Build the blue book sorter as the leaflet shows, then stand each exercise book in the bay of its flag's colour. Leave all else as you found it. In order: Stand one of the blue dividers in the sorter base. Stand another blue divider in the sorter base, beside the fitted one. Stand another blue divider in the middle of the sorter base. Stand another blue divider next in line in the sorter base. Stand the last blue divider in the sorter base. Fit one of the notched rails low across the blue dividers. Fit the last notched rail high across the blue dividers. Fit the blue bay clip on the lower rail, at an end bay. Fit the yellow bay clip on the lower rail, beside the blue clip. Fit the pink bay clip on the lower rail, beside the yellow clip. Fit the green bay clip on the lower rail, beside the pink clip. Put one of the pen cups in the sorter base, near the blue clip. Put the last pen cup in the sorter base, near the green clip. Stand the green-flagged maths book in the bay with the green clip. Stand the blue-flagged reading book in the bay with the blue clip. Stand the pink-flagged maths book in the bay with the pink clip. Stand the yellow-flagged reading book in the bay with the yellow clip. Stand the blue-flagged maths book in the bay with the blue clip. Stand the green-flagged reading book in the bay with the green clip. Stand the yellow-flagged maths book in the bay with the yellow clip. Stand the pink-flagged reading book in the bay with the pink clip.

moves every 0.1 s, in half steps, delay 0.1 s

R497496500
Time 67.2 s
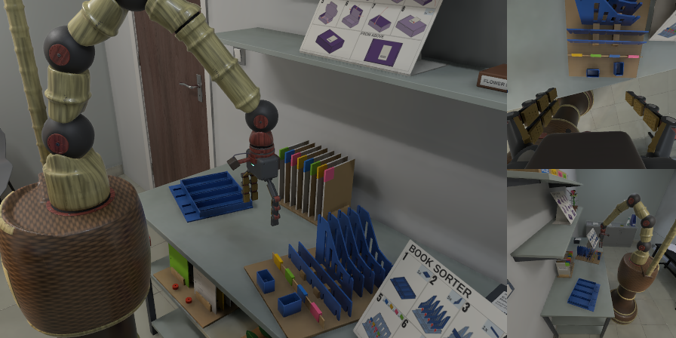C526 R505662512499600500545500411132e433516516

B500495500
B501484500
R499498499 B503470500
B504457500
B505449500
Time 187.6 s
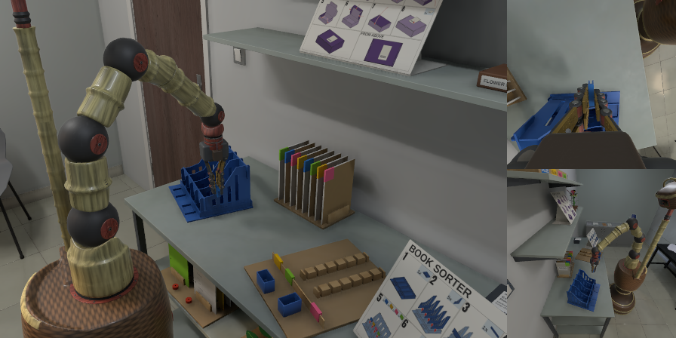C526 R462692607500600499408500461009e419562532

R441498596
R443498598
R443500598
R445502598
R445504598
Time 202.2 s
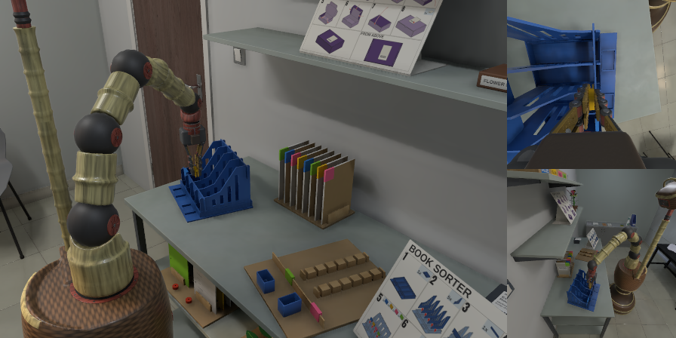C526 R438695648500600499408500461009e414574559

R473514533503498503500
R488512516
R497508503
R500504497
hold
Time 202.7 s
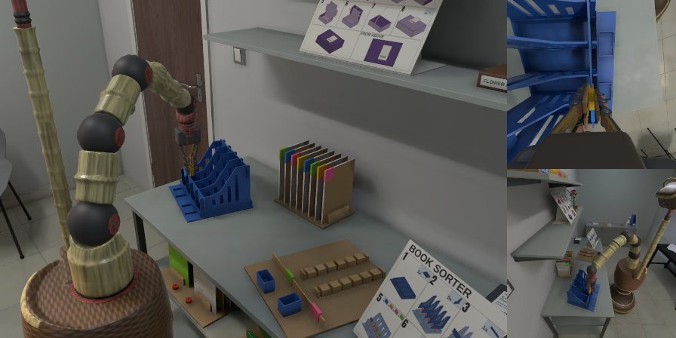C526 R435699653499600500408499460009e414578563

hold
hold
hold
R499496496
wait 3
R500496497
hold
hold
R499504496500502497500
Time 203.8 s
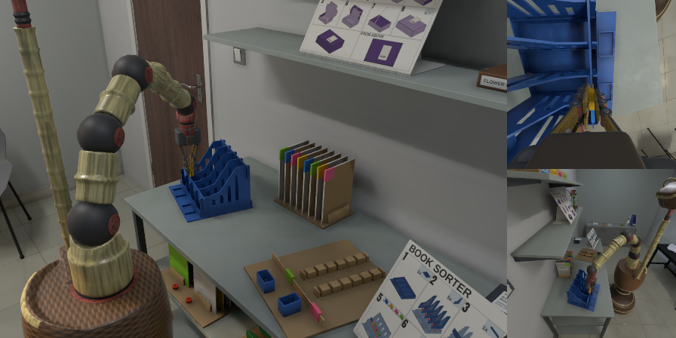C526 R435699653499600500408499460009e414578563

R496512496
R496516496
R497516497
R500520497
R500524497
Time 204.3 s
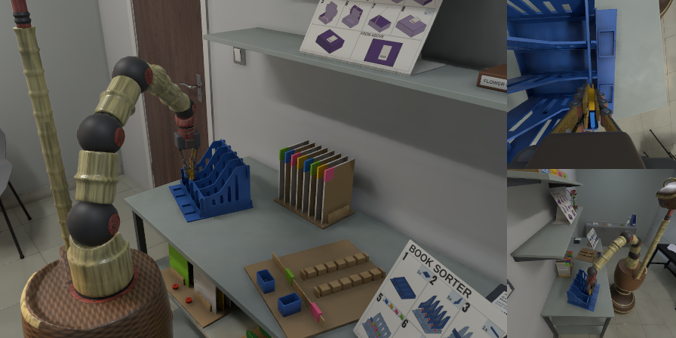C526 R435704652500600500408500461009e414579564

R499528499
R499532496
R499528496
hold
hold
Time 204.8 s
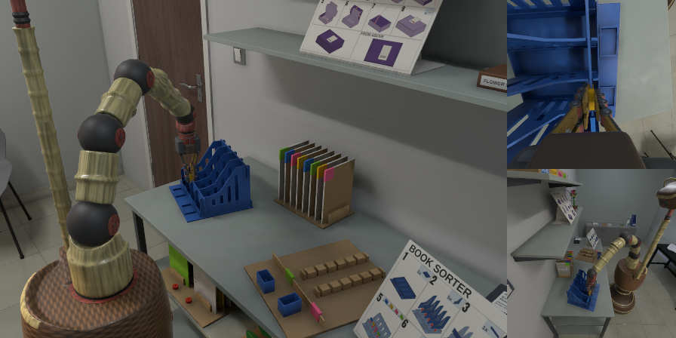C526 R435708653500600500408500461009e414582566

hold
R499514496
R499522496
hold
hold
R499502496
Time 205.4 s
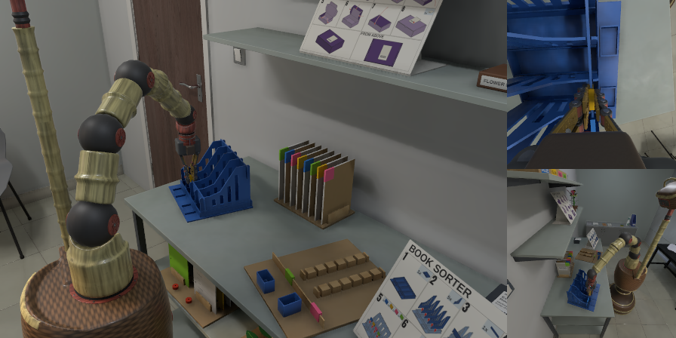C526 R435709653500600500408501461009e414582566

R499492496499500501517
R499490496
hold
R499490496501500499500
hold
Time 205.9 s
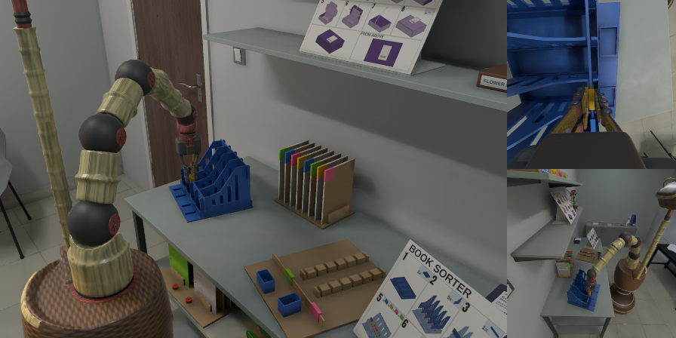C526 R435709653500600500408500461014e414582566

hold
hold
R500496497
hold
hold
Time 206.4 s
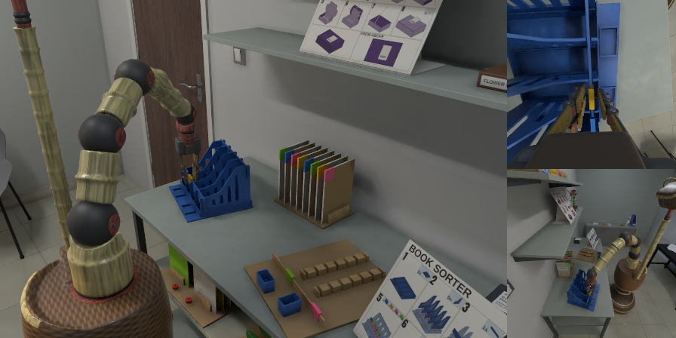C526 R435708653500600500408500461026e414581566

hold
R499474499
R499446496
R505418485
R514408471
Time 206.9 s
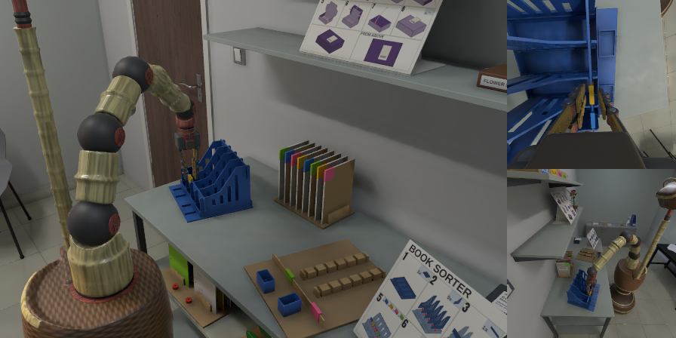C526 R435701652500600500408500461026e413579564

R528420448
R542444424
R551476411
R553498406
R553512404
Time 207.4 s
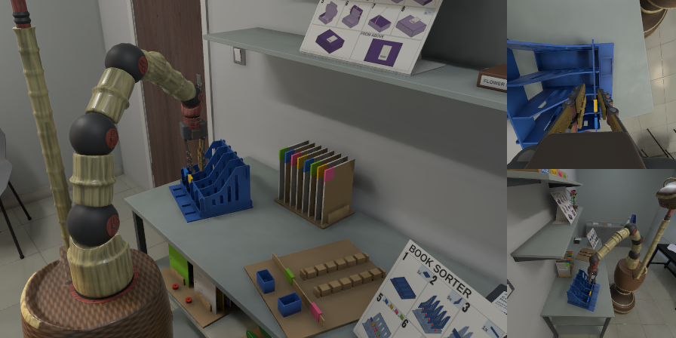C526 R445687635500600501408500461026e415567548

R554510405
R555510402
R553508401
R552506402499498499500
R552506402
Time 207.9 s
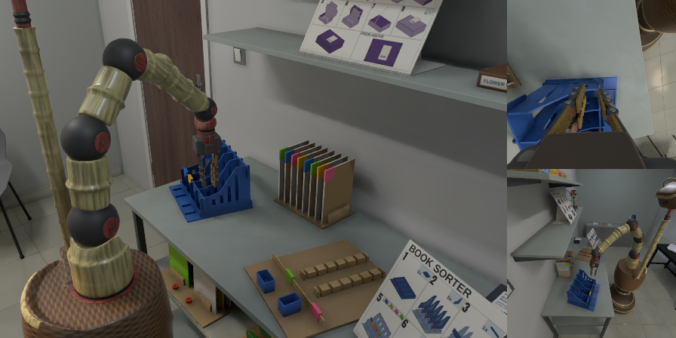C526 R461691607499600501408500460026e418561531

R552504402
R550504401
R550504401
R550504401
R552504402497498497500
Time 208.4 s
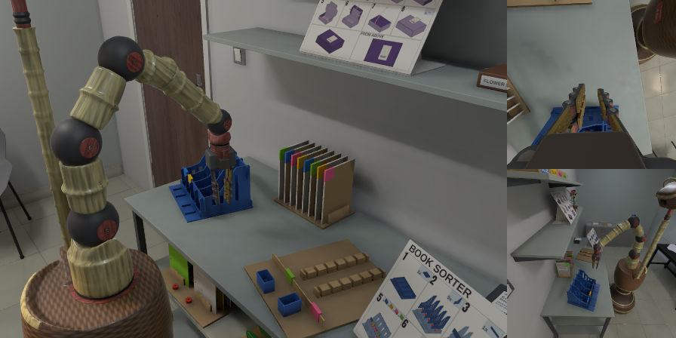C526 R474693581499600501408500460026e420558518

R555504402
R555506402
R556506404
R556506404
R559506404
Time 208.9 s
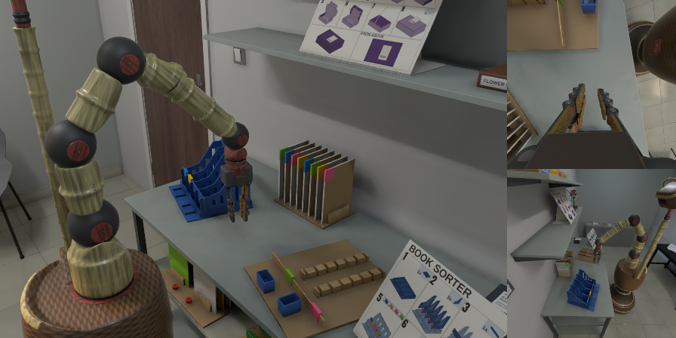C526 R488695558500600501409500459026e422557511

R559508404
R557510405
R559510407
R561510407
R561510407
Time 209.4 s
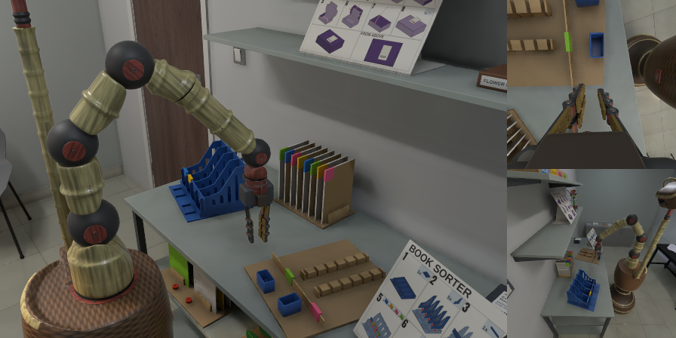C526 R503698533500600501409500459026e429558505

R561512407496502498500
R563510408
R563512408
R564512407
R563512408499502499500
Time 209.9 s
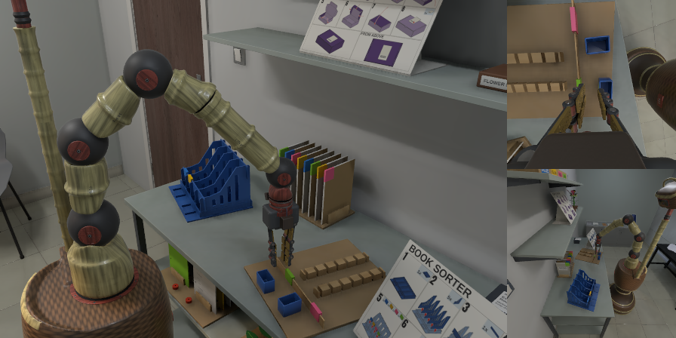C526 R521702507499600500408500460026e443563497

R564510410
R563510411
R561512413
R557512419
R541514438
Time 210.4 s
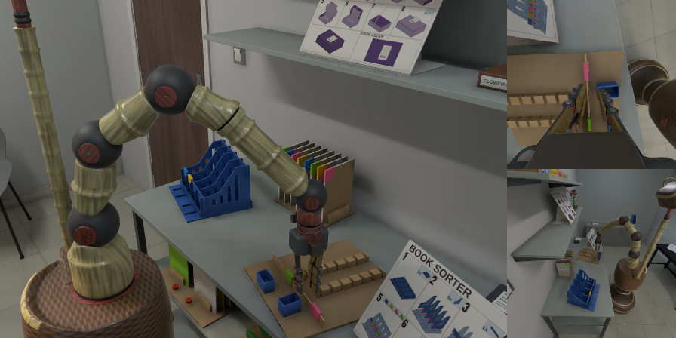C526 R536706485499600501408500461026e454568489

R526516460
R514514482
R504508496
R499502501
hold
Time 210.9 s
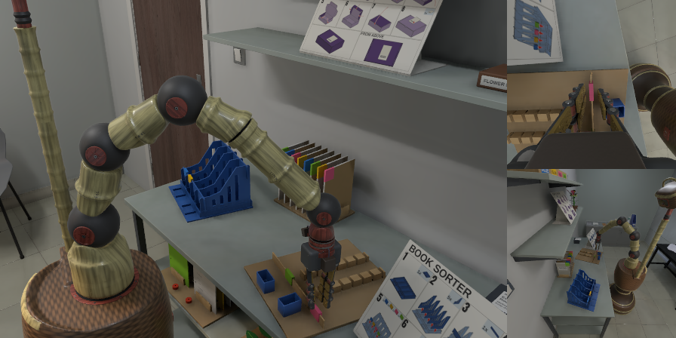C526 R541710478500600500408500461026e460573485

hold
hold
R499498501
R497498503
hold
R497496503
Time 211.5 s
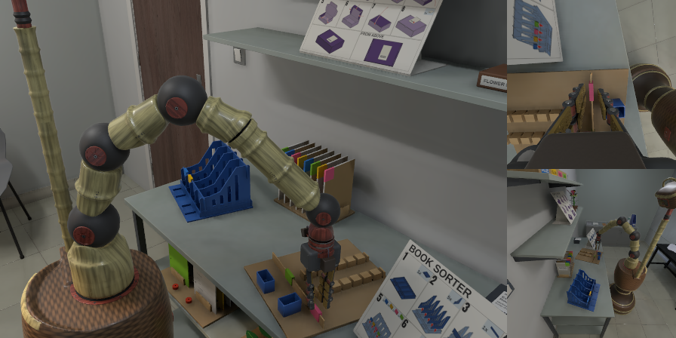C526 R541710478500600500408500461026e460573485

hold
hold
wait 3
R496518504
R495540507
R495548507
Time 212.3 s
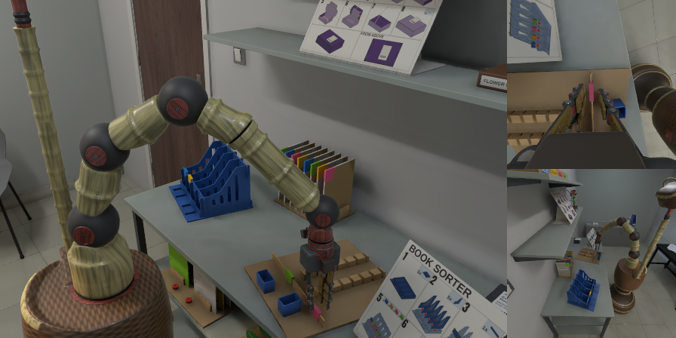C526 R541714479500600500408500461026e462575486

R497536503500502500474
R497518500
R497504500500500500500
hold
hold
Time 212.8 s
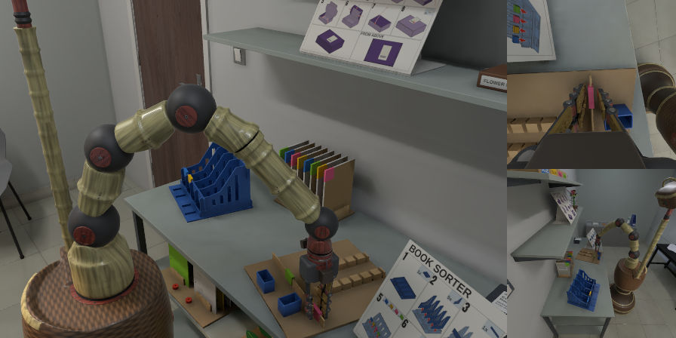C526 R541720479499600500408499461018e465578485

hold
hold
hold
hold
R497472500
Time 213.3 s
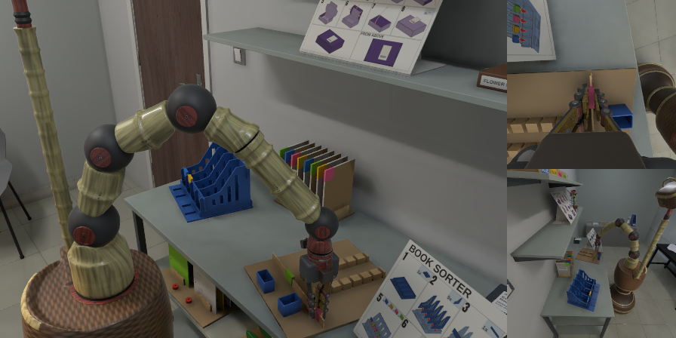C526 R541720479499600500408499461009e465578485

R496446504
R486424518
R474420537
R461440565
R449468587
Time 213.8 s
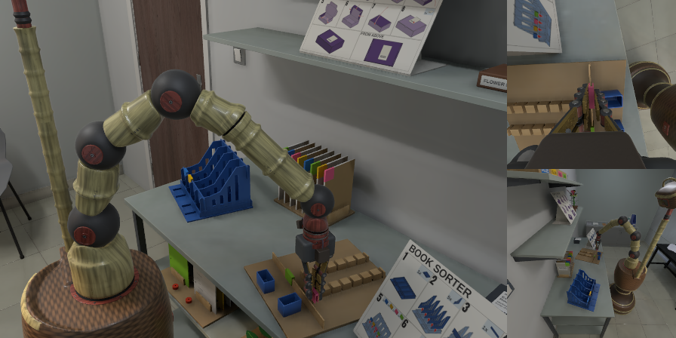C526 R536704487500600500408500461009e454568489

R440484595
R439484593
R437484592
R436486593
R436486593
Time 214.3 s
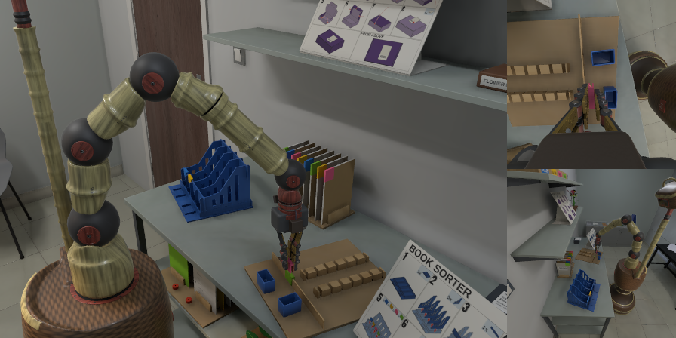C526 R522700509500600499408500461009e444563497

R436486593
R436486593
R437486592
R437486592
R437486592
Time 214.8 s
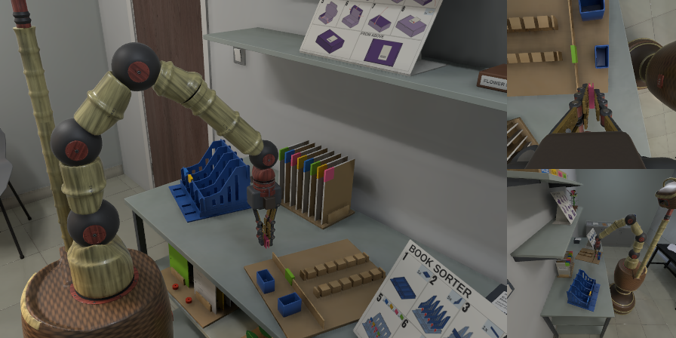C526 R504697536500600499408500461009e430559506

R437484592
R437484592504500502500
R437486592
R437486592
R439486593
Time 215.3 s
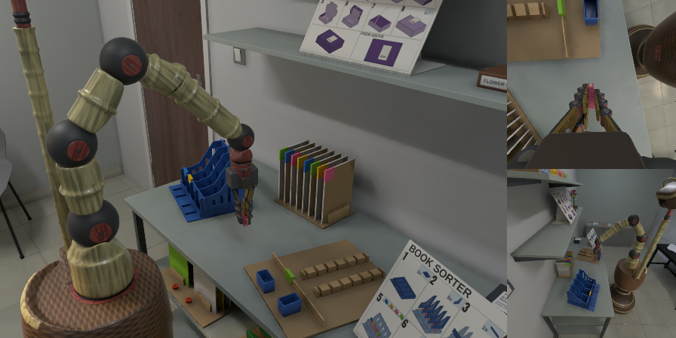C526 R489694558500600499408500461009e424557511

R439486593
R439488590
R440492592
R440494595
R440496595
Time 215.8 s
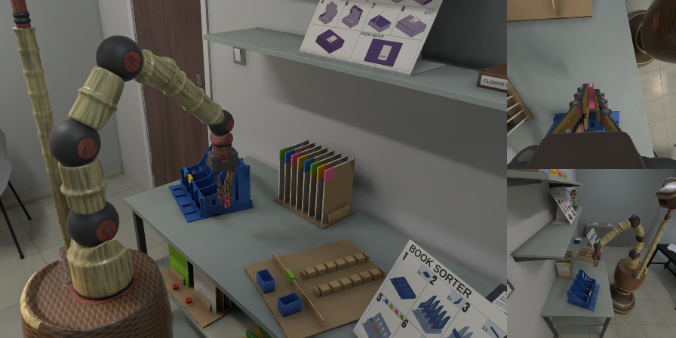C526 R473692583501600499408500461009e420557518

R440498595
R441502593
R443504595
R444506596
R444506596
